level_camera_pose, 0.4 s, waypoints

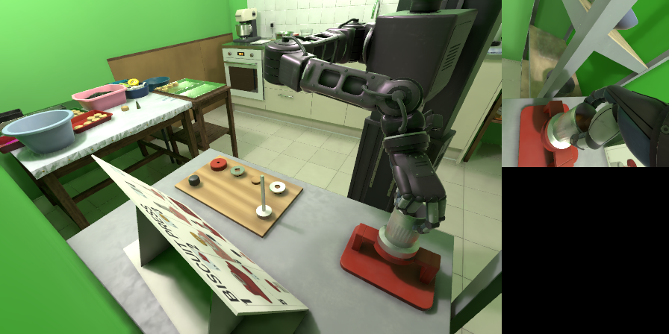R 265 330 288, 0 100 1, 13 1 -99, 45, tips 11 10 104, 21 68 105, 5 67 105, -8 33 50, -18 34 45. Base. Camera 1327, -4 58 81, 100 7 0
R566583322500600501513501401045t500500500i500500500m500500500r500500500l500500500 B500500500

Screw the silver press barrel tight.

R566583322501600500437501422030t502523496i499488498m500489497r499501498l500501498
